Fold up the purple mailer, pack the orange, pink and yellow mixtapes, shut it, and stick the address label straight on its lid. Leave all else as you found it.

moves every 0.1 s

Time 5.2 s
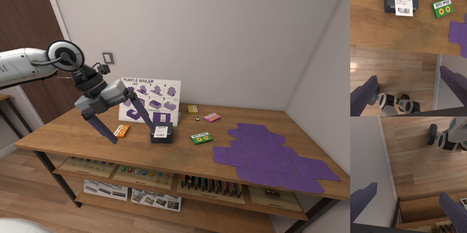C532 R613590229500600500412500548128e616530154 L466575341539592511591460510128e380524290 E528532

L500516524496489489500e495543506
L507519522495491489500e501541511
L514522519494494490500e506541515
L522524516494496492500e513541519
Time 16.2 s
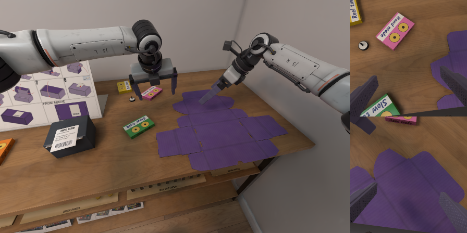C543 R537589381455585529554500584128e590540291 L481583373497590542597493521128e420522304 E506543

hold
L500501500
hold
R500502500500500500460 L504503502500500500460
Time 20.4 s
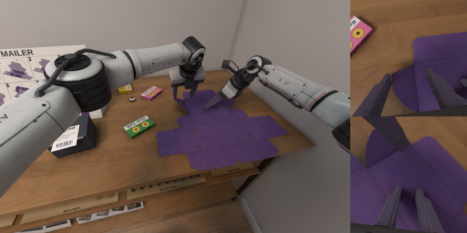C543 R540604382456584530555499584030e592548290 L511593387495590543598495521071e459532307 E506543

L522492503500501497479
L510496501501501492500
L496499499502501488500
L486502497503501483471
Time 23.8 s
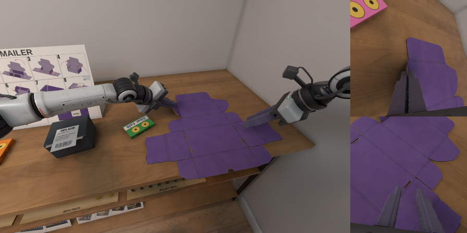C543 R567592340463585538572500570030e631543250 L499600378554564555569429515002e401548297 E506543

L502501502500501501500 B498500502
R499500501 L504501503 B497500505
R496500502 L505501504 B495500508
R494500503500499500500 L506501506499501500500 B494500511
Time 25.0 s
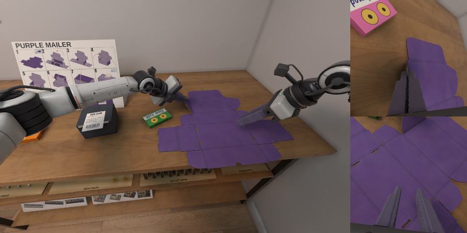C543 R563592342462585536569500572030e629542255 L515600388559564549570429507002e420549305 E506543

L526501509500503500500 B488500521
L525501508499503500500 B488500520
R502500499 L525501506499504500500 B490500518
R504500499 L524501504500504501500 B491500516
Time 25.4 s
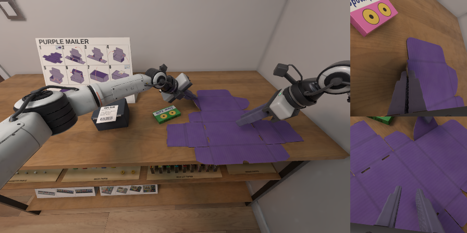C543 R563592342462585536569500572030e629542255 L525600391562564546570429504002e432551306 E506543

R505501498500501501500 L523501503500503501500 B493500513
R505501498 L521501502500503500500 B494500510
R505500498500502500500 L518501501500503500500 B496500507
R506500497 L514501499 B498500504
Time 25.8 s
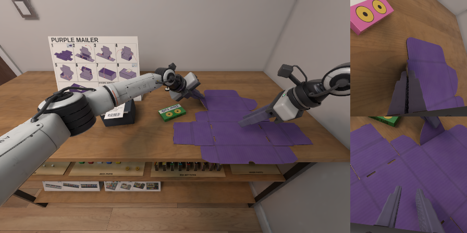C543 R565592341462585537571500571030e630542253 L535600392564564543570429500002e442552307 E506543

R507500497500501500500 L511501498499501500500
R506500497500501500500 L509501499
R504500498 L505501499500501501500
L503501499500501501500
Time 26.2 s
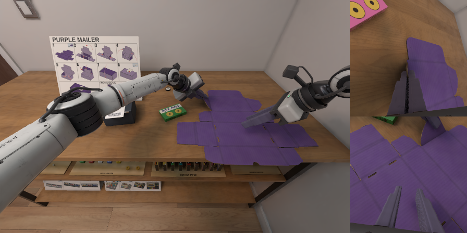C543 R567592340463585538572500570030e631541250 L539600392565564542571429499002e446552307 E506543

hold
hold
hold
R500510500 L500500500500500500500
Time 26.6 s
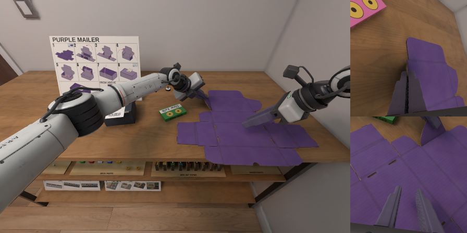C543 R568592340463585538572500570030e631541250 L540600392565564541571429498002e447552307 E506543

R500520501
R500524501500501500500
R500522501
R500517500
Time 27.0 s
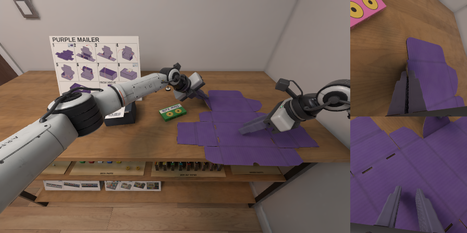C543 R567602340464585538572500569030e631544250 L540600392565564541570429498002e446552307 E506543

R500512500 L500497500501500500500
R500510500 L500483496506500500500
R500510500 L500467491511500500500
L500462483512501500500
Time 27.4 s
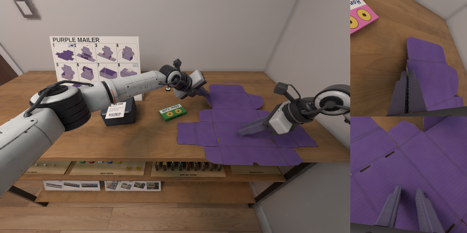C543 R568604341463584539572500569030e631545250 L539591390564558551571431489002e440548308 E506543

L501464477510501499500
L501468471509501498500
L502472466508501498500
L502479462508502498500
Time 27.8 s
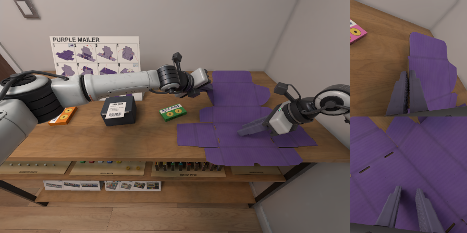C543 R567604340463584538572500569030e632545250 L538579380563548560572434477005e428542308 E506543

L504486459508502498500
L504496456506502499500
R501511501 L505504457504503499500
L505511470500503499500
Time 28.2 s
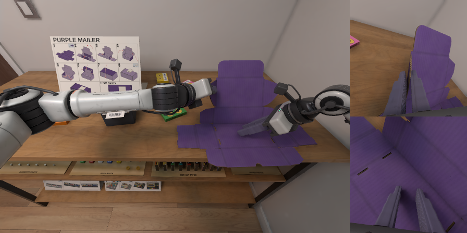C543 R568604340463585539572500569030e632546250 L538571364564533569570439464010e421549306 E506543

L505516487494502500500
L505519509489502501500
L506520526486502501500
L506517533486502500500
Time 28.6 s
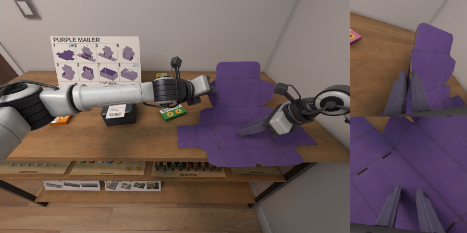C543 R568604340463585539572500569030e632545250 L538576371565542563571437469009e422546306 E506543

L507510532490500498527
L506503523495499497500
L503499511498498497500
hold
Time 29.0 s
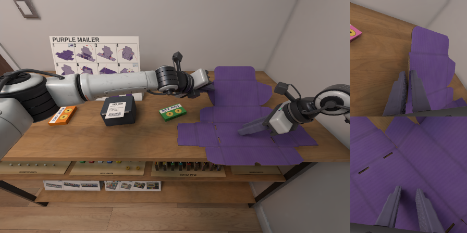C543 R568604341463584539573499569030e631545250 L539577377566546560571435472021e426541308 E506543

hold
hold
L499500500
L489493490
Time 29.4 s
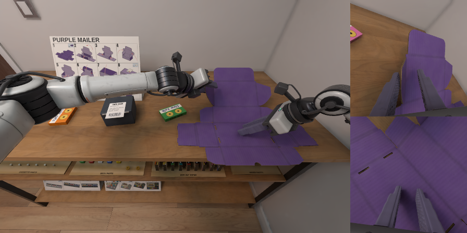C543 R568604341463584539573499569030e631545250 L539576377565545561570434474036e426542307 E506543

L479487480497499498533
L479489472488497492500
R499509498 L486495467478496486500
R498502498498497499500 L494502469471495483500
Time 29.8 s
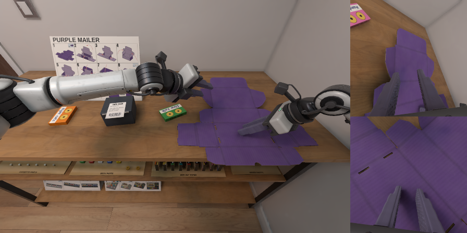C543 R568604341463584539572500569030e631545250 L531572364570548554560420493036e414542304 E506543

R498495498498493499500 L500506472467493482500
R498493498499484498500 L502507472466492483500e491505496
R499494498499476498500 L502506471466493485500e494505497
R499497498499472499500 L502506472466493487500
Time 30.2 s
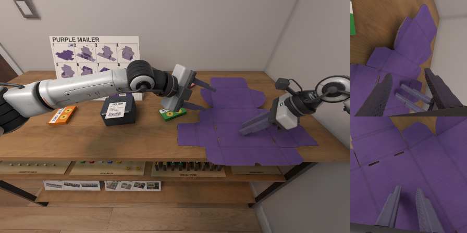C543 R567601340456586526551500586030e630545253 L532574351577553536537417542069e410545302 E506543

R499499498499472499500 L502507472465492488500
R499500498500473500500 L502506472465491490500
R499500498500474502500 L501507471465491492500
R500503498500479502500 L504509469465491494500
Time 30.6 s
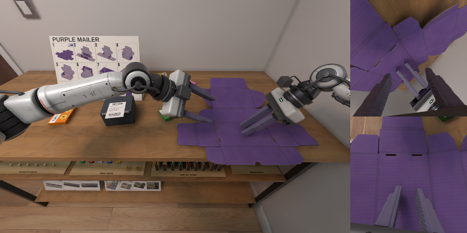C543 R567601339448585506513501599030e625547262 L532577339581556518518448583069e408549301 E506543

R499505499501484501500 L508510467465491495500
R500507499501491500500 L515514461468491495500
R500508499 L523519458474492496500e509509502
R501510498 L532524461487495498500
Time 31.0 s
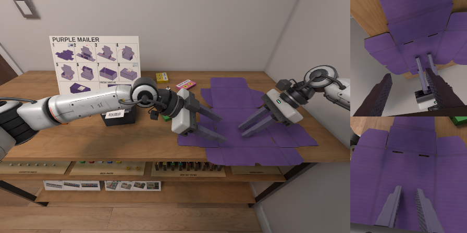C543 R567604338447585501502500600030e622548265 L540585322583555504503487599069e411553301 E506543

R500511497 L538525467501497499500
R500512497 L540527469509499500500
L538525473511500500500
R500512497 L524515484508500500500
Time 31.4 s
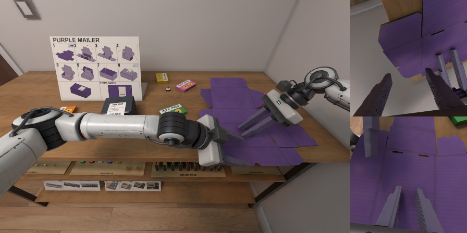C543 R567604338447585502502499600029e623549265 L557595309583554512502476597069e424561304 E506543

hold
L500500501
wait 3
L500501502
hold
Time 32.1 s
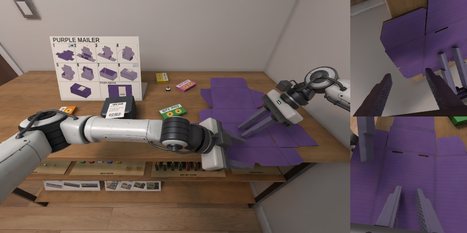C543 R567604338447585502502499600029e623549265 L557596309583554513502474597069e426563304 E506543

L500501502
hold
L501500501
hold
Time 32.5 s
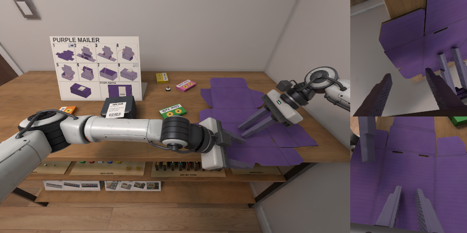C543 R567604338447585502502499600029e623549265 L557596309583554513502474597069e426562304 E506543

L491493507495500500500
L474479520487499500500
L465469532491500501477
L467468540506504504500
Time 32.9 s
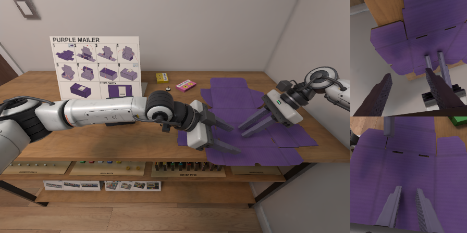C543 R567604338447585502502499600029e623549265 L546586319582556508503483599068e418554304 E506543

L476475543521508507500
L485483541531510509500
L490489539536510511500
L492491537537511512500
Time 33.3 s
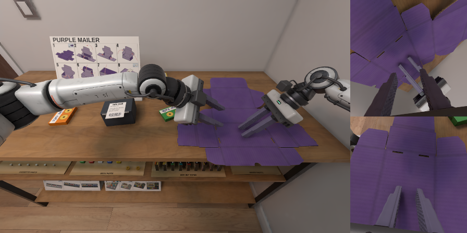C543 R567604338447585502502499600029e623549265 L540579335577560521519447583046e415544304 E506543

L493492536536511514500
L493492536536511516500
L493491535535511519500
L492491535533511521500
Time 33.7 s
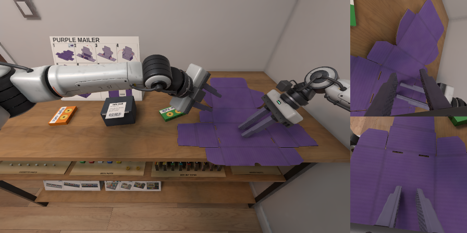C543 R567604338447585502502499600029e623549265 L536575352566561544551421533046e418536305 E506543

L492491536532511522500
L492492537531511524500e514476501
L492497541527510523500e516479501
L492503546522508520500
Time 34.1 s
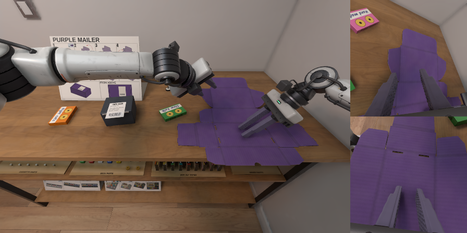C543 R567604338447585502502499600029e623549265 L532572369554559560578438491046e424526306 E506543

L492511547515505514500
L495517543507502507500
L497523534502502499492
L497525522500503491500
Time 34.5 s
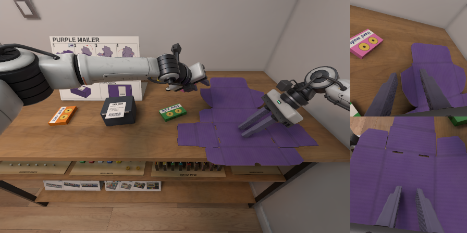C543 R567604338447584502502499600029e623548265 L530578384552557564582446481046e429529308 E506543

R500513497 L499524513500503487484
R500514497 L505520508499503487500
R500515497 L513515506499503491481
R500517497 L521510504
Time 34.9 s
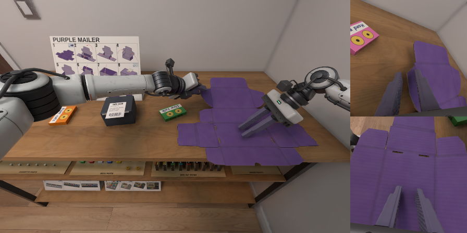C543 R567604338446584502502499600029e623549265 L534587389564547561571433477026e428540308 E506543

L525509505
L523510509
L516509508500499500474
L508504504
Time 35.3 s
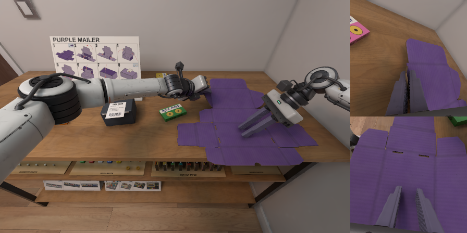C543 R567604339446584502502499600029e623549265 L542590391564547561571433477002e438543309 E506543

L503501502500500500500
hold
hold
hold
L502493497497500500500
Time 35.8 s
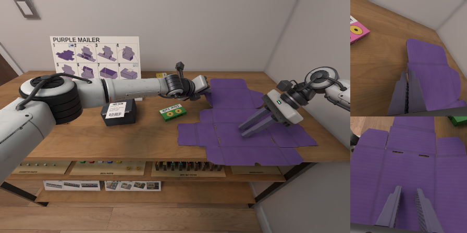C543 R567604339446584502502499600029e623549265 L542590391564547561571433478002e438543309 E506543

L502486492493500500500
L502484486493501500500
L502485483494501499500
L502487479e490485499
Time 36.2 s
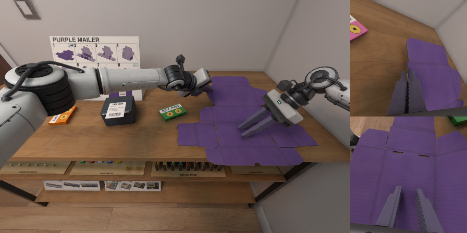C543 R567604338446584502502499600029e623549265 L542584387563551558572432482002e436536309 E506543

L502490477496501499500
L502494475
L503496474498501499500
L503499473500501500500
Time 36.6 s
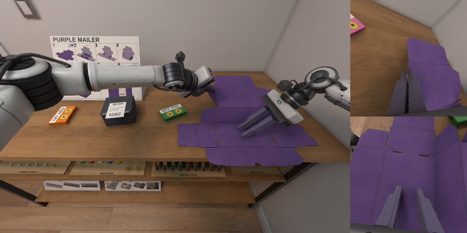C543 R567604338446584502502499600029e623549265 L541579378563551559571432482002e431533308 E506543

L503501475500501500500
L503503484499501500500
L503504493
hold
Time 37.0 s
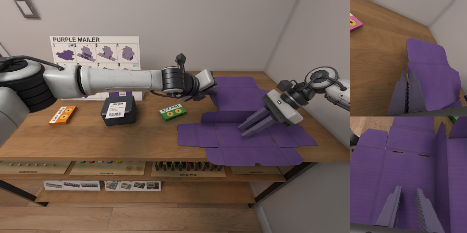C543 R567604338446584502502499600029e623549265 L541578372563550559571433480002e429534308 E506543

hold
hold
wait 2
L503507495496501499500
L503509494493501499500
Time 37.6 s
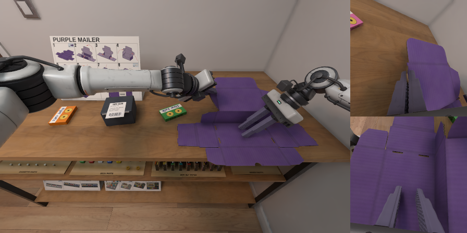C543 R567604338446584502502499600029e623549265 L541578372564550559571432481002e429534308 E506543

hold
L504506498
L504504509
L503504521500500501500
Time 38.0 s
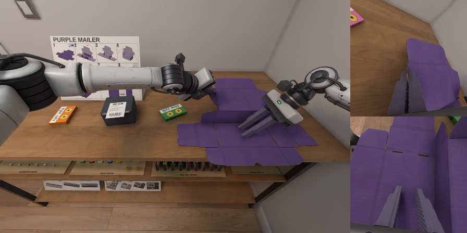C543 R567604338446584502502499600029e623549265 L542579375564552556571431483002e430533308 E506543

L503507527
L503509526500500500534
L503507516
L504503506
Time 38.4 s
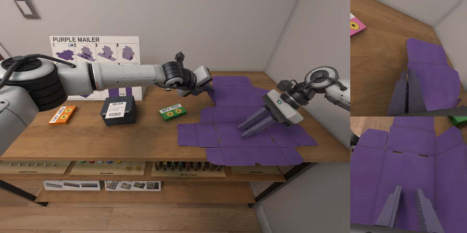C543 R567603338446584502502499600029e623549265 L541581383564552557571432483004e434534309 E506543

hold
hold
hold
L497500500
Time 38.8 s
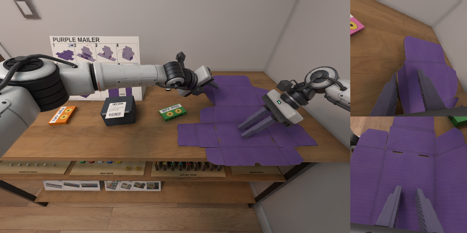C543 R567603338446584502502499600029e623549265 L542581383564552557571431483036e435534309 E506543

L488493491
L479484482499500500533e471485495
L476482473493498496500e464485492
L480487468486496491500
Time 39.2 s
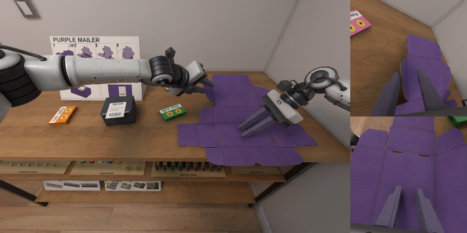C543 R567604338446584502502499600029e623549265 L533574374565552555568427489038e424529307 E506543

L489495467478494486500
L498502467471492483500
L503507468467491483500
L504508468467490483500
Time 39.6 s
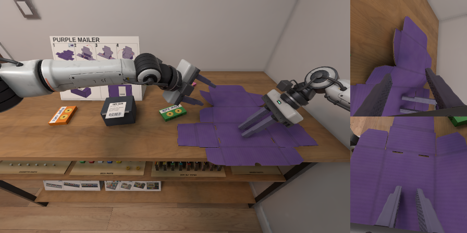C543 R567603338446584502502499600029e623549265 L532574359573556541546417531069e414532304 E506543

R500515497 L503507468466490485500
R500514497 L503507469465490487500e491509497
Re501501498 L503507469465490488500e493507497
R500513497 L503506468465490490500
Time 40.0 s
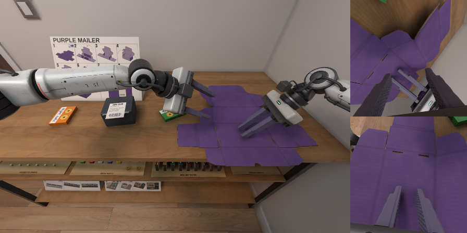C543 R567604338446584502502499600029e623548265 L533577347578557525525434571069e410537303 E506543

L505508466465490492500
L509509464465489493500
L516515459468490494500
L524519457475491495500
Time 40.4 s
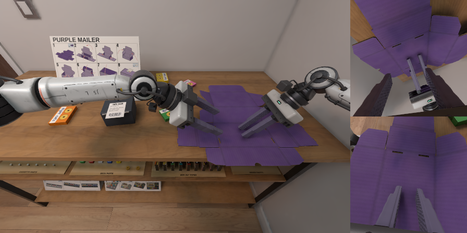C543 R567604338447585502502499600029e623548265 L538582328582556507504482598069e410540303 E506543

L531522463488494497500
L535523470501498499500e530493511
Re500505499 L537524473507500500500e534507510
L537524474510500500500
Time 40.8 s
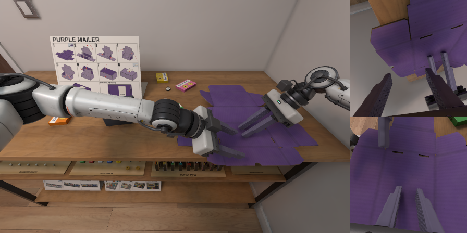C543 R567603338446584502502499600029e623548265 L551591315583555510500482598069e422541307 E506543

L530519481509499500500
L515509492
hold
hold
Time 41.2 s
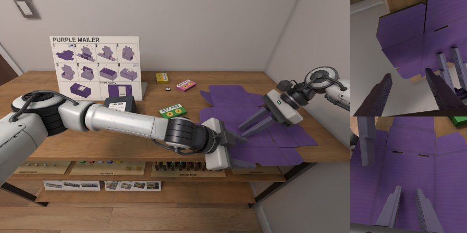C543 R567604338447584502502499600029e623548265 L559596310583554515499474597069e429551307 E506543

hold
L501512502
L501522502
L501521505
